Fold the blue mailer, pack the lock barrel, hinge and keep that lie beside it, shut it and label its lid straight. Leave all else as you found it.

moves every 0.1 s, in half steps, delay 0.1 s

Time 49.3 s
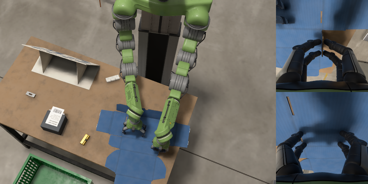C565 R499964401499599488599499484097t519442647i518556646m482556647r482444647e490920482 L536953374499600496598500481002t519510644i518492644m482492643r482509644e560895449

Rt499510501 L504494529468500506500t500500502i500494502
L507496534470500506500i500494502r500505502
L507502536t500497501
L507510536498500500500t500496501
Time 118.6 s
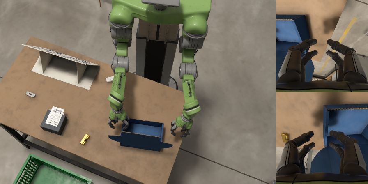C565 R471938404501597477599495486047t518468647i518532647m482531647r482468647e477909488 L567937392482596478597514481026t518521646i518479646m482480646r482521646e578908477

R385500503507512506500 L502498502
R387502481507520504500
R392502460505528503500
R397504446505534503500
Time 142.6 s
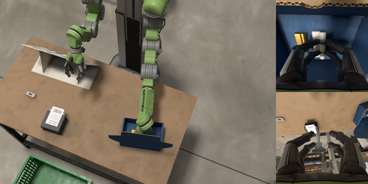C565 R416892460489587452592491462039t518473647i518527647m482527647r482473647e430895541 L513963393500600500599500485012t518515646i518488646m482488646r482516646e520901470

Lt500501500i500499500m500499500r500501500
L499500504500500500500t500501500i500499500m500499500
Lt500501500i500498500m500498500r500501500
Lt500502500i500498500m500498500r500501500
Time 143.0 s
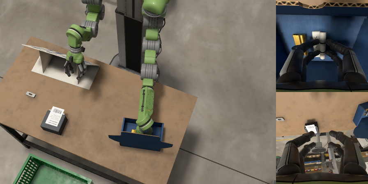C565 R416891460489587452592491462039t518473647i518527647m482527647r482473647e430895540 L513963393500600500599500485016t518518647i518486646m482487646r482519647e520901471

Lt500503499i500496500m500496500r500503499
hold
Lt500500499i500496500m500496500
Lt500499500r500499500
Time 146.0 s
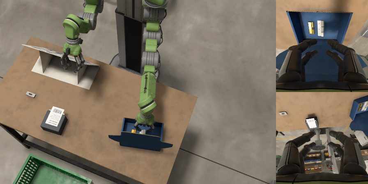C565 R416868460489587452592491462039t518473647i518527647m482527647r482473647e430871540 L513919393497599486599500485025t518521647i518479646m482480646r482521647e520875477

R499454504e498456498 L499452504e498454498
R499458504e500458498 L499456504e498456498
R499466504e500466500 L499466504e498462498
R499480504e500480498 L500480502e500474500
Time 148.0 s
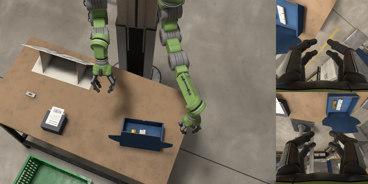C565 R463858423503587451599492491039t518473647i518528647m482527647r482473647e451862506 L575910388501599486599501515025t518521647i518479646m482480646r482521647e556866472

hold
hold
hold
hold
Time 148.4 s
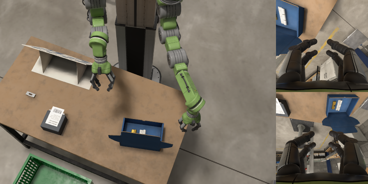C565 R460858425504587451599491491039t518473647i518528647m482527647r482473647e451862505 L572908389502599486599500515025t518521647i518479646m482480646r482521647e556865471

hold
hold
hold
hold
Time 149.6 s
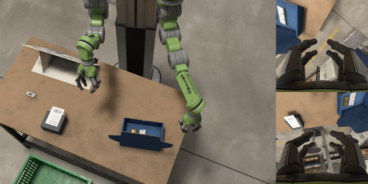C565 R434875432495590456588483456042t518471647i518529647m482529647r482471647e443872515 L573909389502599486599500515025t518521647i518479646m482480646r482521647e556865471

R404560529506538493500
R406560530506538493500
R406560530506538493500
R406560530506538493500
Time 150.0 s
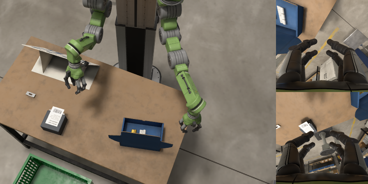C565 R414888438489592462572481433042t518471647i518529647m482529647r482471647e439878520 L573909389502599486599500515025t518521647i518479646m482480646r482521647e556865471

R404558531506538493500
R404558531504538493500
R404558529504538493500
R404560529506538493500
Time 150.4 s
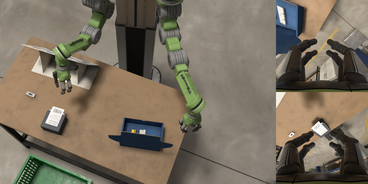C565 R394900443486594468550479416042t518471647i518529647m482529647r482471647e434882521 L573909389502599486599500515025t518521647i518479646m482480646r482521647e556865471

R404558529506538493500
R406558530504538493500
R404558529504538493500
R404558529506538493500
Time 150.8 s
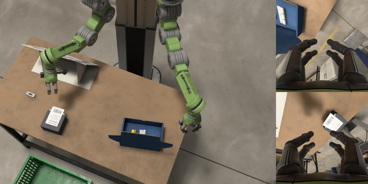C565 R375913449484596476524481405042t518471647i518529647m482529647r482471647e428884520 L573909389502599486599500515025t518521647i518479646m482480646r482521647e556865471

R405558528506538493500
R405558528504538493500
R404558529504538493500
R404556529503538495500
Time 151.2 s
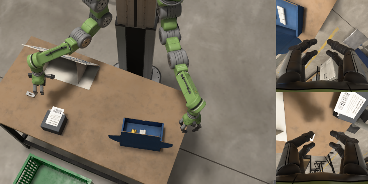C565 R355926455486598484497484401042t518471647i518529647m482529647r482471647e418884516 L573909389502599486599500515025t518521647i518479646m482480646r482521647e556865471

R407558528505538495500
R409560526506536493500
R413566525506534489500
R437582518511524484500
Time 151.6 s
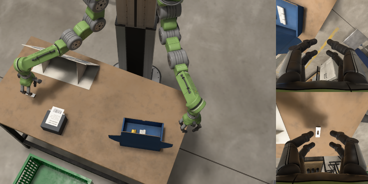C565 R336939460490599493471490405042t518471647i518529647m482529647r482471647e404881512 L573909389502599486599500515025t518521647i518479646m482480646r482521647e556865471

R464592507515514478500
R487562502509506484500
R498520500
hold
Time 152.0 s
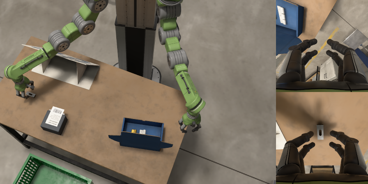C565 R331952461501600500464501407042t518471647i518529647m482529647r482471647e393875506 L572909389502599486599500515025t518521647i518479646m482480646r482521647e556865471

hold
hold
hold
R504498501
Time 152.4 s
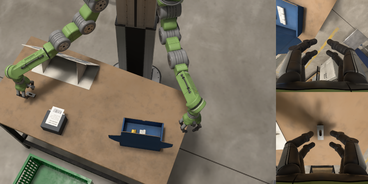C565 R331952462500600500464500407042t518471647i518529647m482529647r482471647e393876506 L573909389502599486599500515025t518521647i518479646m482480646r482521647e556865471

R504498499
hold
hold
hold
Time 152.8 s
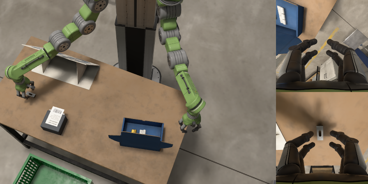C565 R331952461500600500464500407042t518471647i518529647m482529647r482471647e393876506 L573909389502599486599500515025t518521647i518479646m482480646r482521647e556865471

R507530507
R510562510
R510566510
R503544505
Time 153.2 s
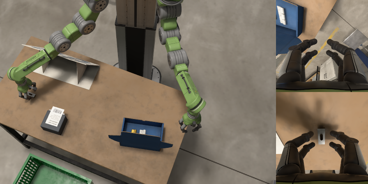C565 R333961462501600500464500407042t518471647i518529647m482529647r482471647e393878506 L573909389502599486599500515025t518521647i518479646m482480646r482521647e556865471

R502522502
hold
hold
Rt500503500i500496500m500497500r500503500
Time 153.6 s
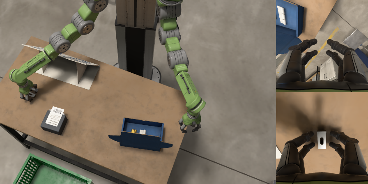C565 R333964462500600500464500407042t518471647i518529647m482529647r482471647e393879506 L573909389502599486599500515025t518521647i518479646m482480646r482521647e556865471

Rt500505500i500494500m500495500r500505500
Rt500505500r500505500
Rt500505500i500494500m500495500r500505500
Rt500505500i500494500m500495500r500505500
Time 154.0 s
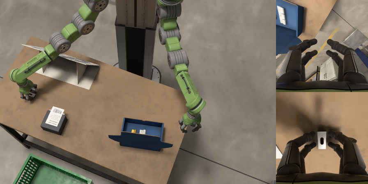C565 R333964462500600500464500407031t518476647i518523647m482524647r482476647e393879506 L573909389502599486599500515025t518521647i518479646m482480646r482521647e556865471

Rt500505500i500494500m500495500r500505500
Rt500505500i500494500m500495500r500505500
Rt500505500i500494500m500495500r500505500
Rt500500499i500499499m500495500r500505500
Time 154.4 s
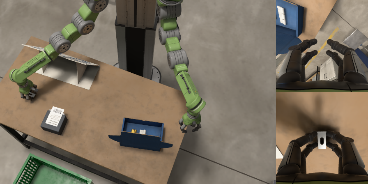C565 R333964462500600500464500407021t518481647i518518648m482519647r482481647e393879506 L573909389502599486599500515025t518521647i518479646m482480646r482521647e556865471

Rt500502499i500496498m500498499r500502499
Rt500508497i500487495m500490496r500510496
Rt500515495i500479492m500482493r500519492
Rt500518493i500475489m500477490r500524489
Rr500523490
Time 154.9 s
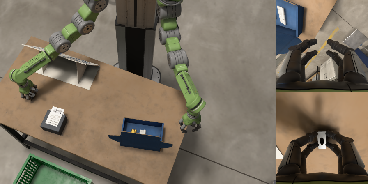C565 R333964462500600500464500407018t518482646i518517647m482517646r482482646e393879506 L573909389502599486599500515025t518521647i518479646m482480646r482521647e556865471

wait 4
R502496502
hold
hold
hold
R502478502500500502500
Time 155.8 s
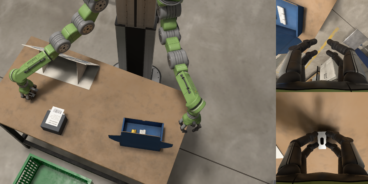C565 R333964462500600500464500407018t518483646i518517647m482517646r482483646e393879506 L573909389502599486599500515025t518521647i518479646m482480646r482521647e556865471

R502456502499500504500
R504432503496500507500
R505416503494500511500
R505406503493500515500
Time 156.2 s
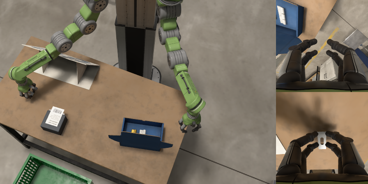C565 R332955462496600498464497407018t518483646i518517647m482517646r482483646e398880509 L573909389502599486599500515025t518521647i518479646m482480646r482521647e556865471

R508406502491498514500
R522422492494484511500
R536440483495468505500
R546452475498460502500
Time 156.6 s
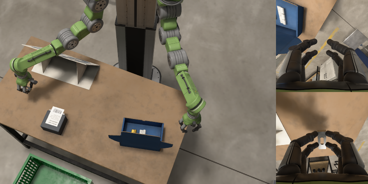C565 R335937461487599491472488405018t518483646i518517647m482517646r482483646e406881513 L573909389502599486599500515025t518521647i518479646m482480646r482521647e556865471

R548452475498458502500
R548452475498458502500
R548452475498458502500
R548452475496460501500
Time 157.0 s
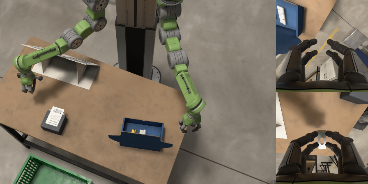C565 R345928456489598486500486401018t518483646i518517647m482517646r482483646e411880514 L573909389502599486599500515025t518521647i518479646m482480646r482521647e556865471

R550452475496460501500
R548452475498458502500
R548452475498458502500e510490490
R548452475498458500500e506490489
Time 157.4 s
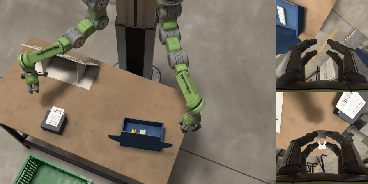C565 R355918450491598481529484406018t518483646i518517647m482517646r482483646e414878513 L573909389502599486599500515025t518521647i518479646m482480646r482521647e556865471

R548452475496458499500
R546452473496458501500
R548454475498458502500
R548452475498460502500
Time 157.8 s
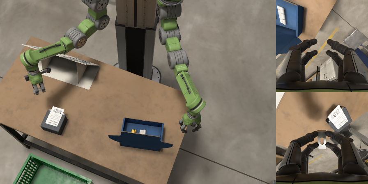C565 R364908445496597477555482418018t518483646i518517647m482517646r482483646e416875512 L573909389502599486599500515025t518521647i518479646m482480646r482521647e556865471

R548450477496460501500
R548452475496458501500
R546452475498458502500
R546452475498460502500
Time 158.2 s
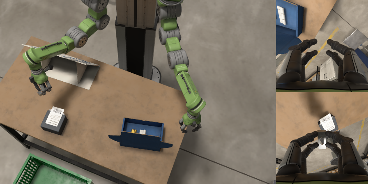C565 R374899439502597474577482439018t518483646i518517647m482517646r482483646e418870509 L573909389502599486599500515025t518521647i518479646m482480646r482521647e556865471

R543456478496462501500
R529472488498476502500
hold
R502498502
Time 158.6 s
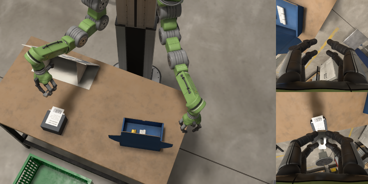C565 R382892435506596474588482456018t518483646i518517647m482517646r482483646e419866507 L573909389502599486599500515025t518521647i518479646m482480646r482521647e556865471

R499498504498500498500
hold
hold
hold
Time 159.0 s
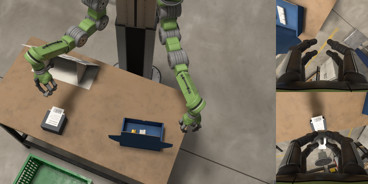C565 R382891435507596473588481457018t518483646i518517647m482517646r482483646e419866508 L573909389502599486599500515025t518521647i518479646m482480646r482521647e556865471

hold
B501504500
B502513500
B505527499
B507540499
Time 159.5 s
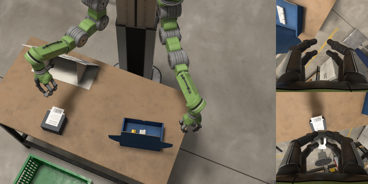C565 R383892435508596473588481457018t518483646i518517647m482517646r482483646e423866506 L575908388502599486599500515025t518521647i518479646m482480646r482521647e561865469

B509550498
B509555499
B509554499
R497498504 B508548499
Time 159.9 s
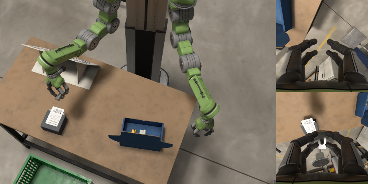C565 R405891428507596473588482456018t518483646i518517647m482517646r482483646e444866500 L596909381501599486599501514025t518521647i518479646m482480646r482521647e582865463

R489500506500500500500 B507539498
B505526499
hold
hold
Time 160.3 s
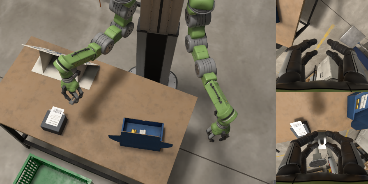C565 R418891424506596474588482456018t518483646i518517647m482517646r482483646e455866496 L610909376501599486599501514025t518521647i518479646m482480646r482521647e592865459

R493502507
hold
hold
hold
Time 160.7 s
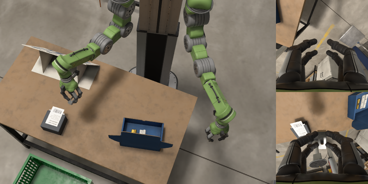C565 R416892425507596473588481456018t518483646i518517647m482517646r482483646e454866496 L607908377502599486599500514025t518521647i518479646m482480646r482521647e592865459

hold
hold
hold
hold
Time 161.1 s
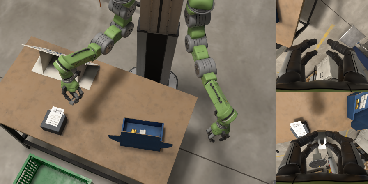C565 R418891424506596473588482456018t518483646i518517647m482517646r482483646e455866496 L609909376501599486599501514025t518521647i518479646m482480646r482521647e592865459

hold
R500506502e499508496 L500506502e501506496
R502518502e499520496 L502520502e501520496
R504532501e498534498 L502536502e501534496
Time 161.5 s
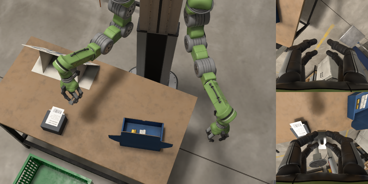C565 R417893424507596473588482456018t518483646i518517647m482517646r482483646e455868496 L608910376502599486599500514025t518521647i518479646m482480646r482521647e592867459

R502544502e500544498 L502546502e500544498
R502556502e500554498 L500554502e500550498
R499556504e500554498 L500554502e500550498
R500546502e498548498 L500544502e500546498
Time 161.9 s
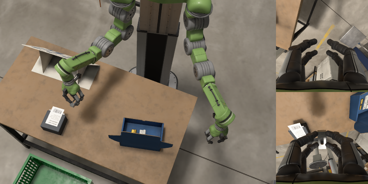C565 R417903424507596473588482456018t518483646i518517647m482517646r482483646e455878496 L608920376502599486599500514025t518521647i518479646m482480646r482521647e592877459

R500542502i500476490e498546498 L501542504e500546498
R502546502e498548498 L501544504e500546498
R501546504e498548498 L502548502e500546498
R502542502e498544498 L500544500e501544496
